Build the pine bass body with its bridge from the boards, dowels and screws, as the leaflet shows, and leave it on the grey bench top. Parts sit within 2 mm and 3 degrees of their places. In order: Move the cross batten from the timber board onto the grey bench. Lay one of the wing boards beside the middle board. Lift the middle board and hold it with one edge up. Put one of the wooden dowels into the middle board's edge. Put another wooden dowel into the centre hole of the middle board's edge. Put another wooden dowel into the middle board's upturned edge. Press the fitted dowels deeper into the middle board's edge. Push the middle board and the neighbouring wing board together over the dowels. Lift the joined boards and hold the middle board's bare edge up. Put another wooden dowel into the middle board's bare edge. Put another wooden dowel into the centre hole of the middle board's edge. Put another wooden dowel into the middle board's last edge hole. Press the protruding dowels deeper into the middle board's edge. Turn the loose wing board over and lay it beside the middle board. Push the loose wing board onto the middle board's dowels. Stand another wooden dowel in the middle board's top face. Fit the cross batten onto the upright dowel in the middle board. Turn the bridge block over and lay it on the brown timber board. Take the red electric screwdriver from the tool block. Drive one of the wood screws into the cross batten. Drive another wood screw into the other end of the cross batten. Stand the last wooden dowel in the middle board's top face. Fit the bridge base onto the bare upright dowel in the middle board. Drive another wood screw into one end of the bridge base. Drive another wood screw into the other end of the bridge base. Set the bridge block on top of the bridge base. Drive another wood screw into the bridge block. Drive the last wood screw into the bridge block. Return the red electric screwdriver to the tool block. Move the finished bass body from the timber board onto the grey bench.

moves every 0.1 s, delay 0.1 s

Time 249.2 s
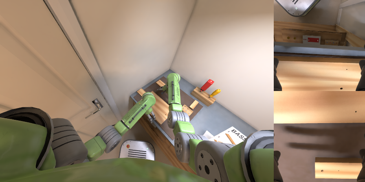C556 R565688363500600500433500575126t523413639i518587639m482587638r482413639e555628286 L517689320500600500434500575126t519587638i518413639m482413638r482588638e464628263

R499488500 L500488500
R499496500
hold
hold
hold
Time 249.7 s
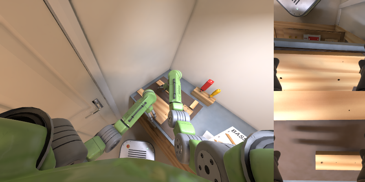C556 R565682363500600500433500575126t518413639i518587639m482587638r482413639e555626287 L517683320500600500434500575126t519587638i518413639m482413638r482587638e464626264

hold
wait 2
B494497500
B482492500
B467486500
L501497493 B456481500
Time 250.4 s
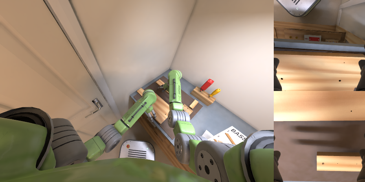C557 R566683362500600499433501575126t518413639i518587639m482587638r482413639e556626284 L517684318500600499434501575126t519587638i518413639m482413638r482587638e465625261

B450479500
B450479500
B454481500
B465485500
B479491500
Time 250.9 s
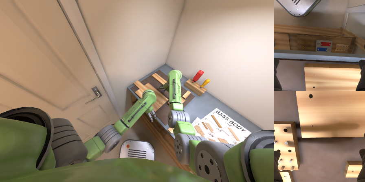C556 R565682365500600501433500575126t518413639i518587639m482587638r482413639e554626290 L516683321500600500434499575126t519587638i518413639m482413638r482587638e463626266

R497502506
hold
hold
hold
hold
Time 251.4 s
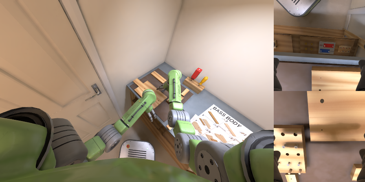C556 R565683363500600499433501575126t518413639i518587639m482587638r482413639e555626286 L516683320500600499434500575126t519587638i518413639m482413638r482587638e464625263

hold
hold
hold
hold
hold
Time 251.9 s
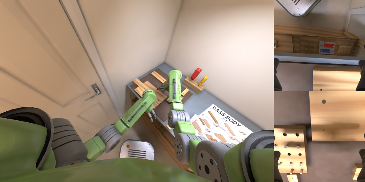C556 R565682364500600500433500575126t518413639i518587639m482587638r482413639e555626288 L516683320500600500434500575126t519587638i518413639m482413638r482587638e464626265

R505495500500508502500t500505504i500494504m500496503r500504503
R512490500501516504500t500511507i500489507m500491506r500509506
R518489500501524507500t500513507i500487507m500489507r500511507
R520491501501530509500t500511504i500487505m500488506r500512506
R521494502501533509500t500508501i500487502m500488503r500512503
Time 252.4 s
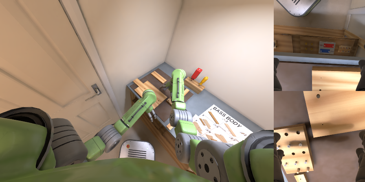C556 R570680364494600501451497587126t518423645i518578644m482580643r482420643e558624288 L517683320500600500434500575126t519587638i518413639m482413638r482587638e464626263

R521497502501534509500t500504501i500489501m500489502r500511502
R520499502501533509500t500502500i500488500m500489500r500511500
R520500501501533509500t500503500i500488500m500488500r500512500
R520499501501533509500t500506500i500488500m500489500r500511500
R519499500501533509500t500510500i500488500m500488500r500512500
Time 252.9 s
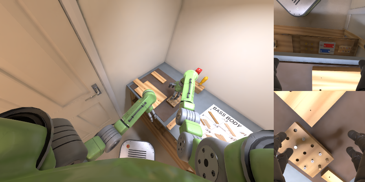C556 R581679366480597510512492599112t518431647i518559647m482561647r482439647e566622287 L516683320500600500434500575126t519587638i518413639m482413638r482587638e464625263

R519499501502533509500t500511500i500488500m500488500r500512500
R519500501502533509500t500510500i500488500m500488500r500512500
R519500501501530508500t500509500i500488500m500488500r500512500
R519501501501525506500t500509500i500488500m500488500r500512500
R519503501501516504500t500509500i500488500m500488500r500512500
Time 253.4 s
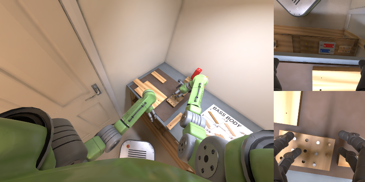C556 R591679367475593526567498574079t518447647i518541647m482544647r482456647e571623283 L516683320500600500434500575126t519587638i518413639m482413638r482587638e464626264

R518504501500507502500t500510500i500488500m500488500r500512500
R511502501500502500500t500510500i500488500m500488500r500512500
Rt500511500i500488500m500488500r500512500
Rt500512500i500488500m500488500r500512500
Rt500512500i500495500m500488500r500512500
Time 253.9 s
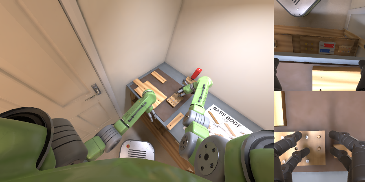C556 R599681368475592530578501563046t518462647i518524647m482526647r482474647e574622283 L516683320500600500434500575126t519587638i518413639m482413638r482587638e463626264

Rt500512500i500494500m500494500r500506500
Rt500513500m500495500r500505500
Ri500499500m500499500r500501500
Rt500507497i500487495m500487495r500513495
Rt500502500i500499500m500499500r500501500
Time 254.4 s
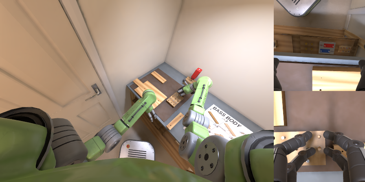C556 R599680368475592530578500563018t518481647i518515647m482516647r482485647e574622283 L516683320500600500434500575126t519587638i518413639m482413638r482587638e464626264

Rt500505499i500494498m500494498r500506498
Rt500512496i500487494m500487494r500513494
Rt500501500i500504501m500504501r500496501
Rt500497502
R499501498
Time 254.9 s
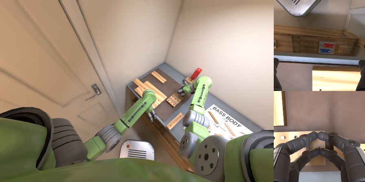C556 R599680368475592530578500563000t518490644i518505643m482507644r482493644e574622283 L516683320500600500434500575126t519587638i518413639m482413638r482587638e464626264

R499505498
R499508498
R499510498
R499510498
R499508498
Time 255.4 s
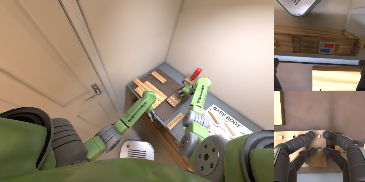C556 R599684368475592530578500563013t518485647i518514646m482514646r482486646e574623283 L516683320500600500434500575126t519587638i518413639m482413638r482587638e464626264

R499505499
hold
hold
R499500499
hold
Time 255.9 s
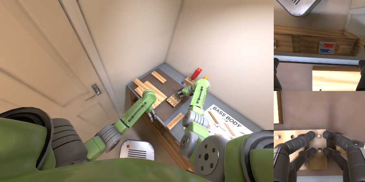C556 R599686368475592530578500563013t518485647i518514646m482514646r482486646e574623283 L516683320500600500434500575126t519587638i518413639m482413638r482587638e464626264

Rt500505500i500497501m500497501r500503501
Ri500496500m500496500r500504500
Rt500506500i500495500m500495500r500505500
Rt500506500i500494500m500494500r500506500
Rt500506500i500495500m500495500r500505500
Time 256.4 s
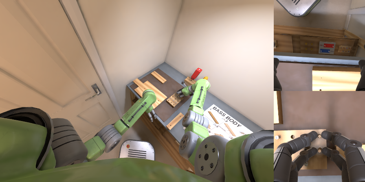C556 R599686368475592530578500563005t518490647i518511647m482511647r482488647e574623283 L516683320500600500434500575126t519587638i518413639m482413638r482587638e464626264

Ri500495500m500501500r500500499
R499500499t500502499i500496498m500495498r500505498
R499497499t500505497i500492496m500491496r500510496
R499493499t500503498i500495497m500494498r500507498
R499488499i500496498r500506498e500501499
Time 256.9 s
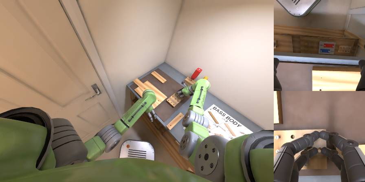C556 R599686368475592530578500563000t518494647i518507647m482510647r482490647e574623283 L516683320500600500434500575126t519587638i518413639m482413638r482587638e464626264

R499485499e500501500
R499482499
R495483498
R484490495
R472497492500499500500
